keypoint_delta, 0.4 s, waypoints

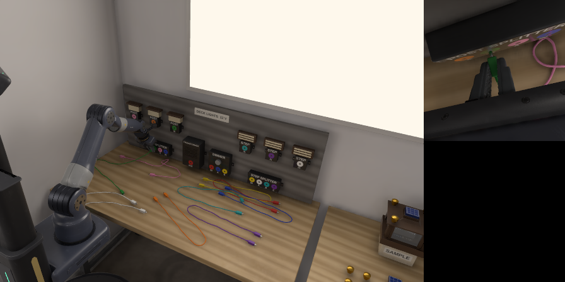R -314 970 1605, 22 88 42, 89 0 -46, 12. Base. Camera 1037, 2 49 87, 100 -4 0

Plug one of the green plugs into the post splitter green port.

R508498514509501494489501505 B500500500
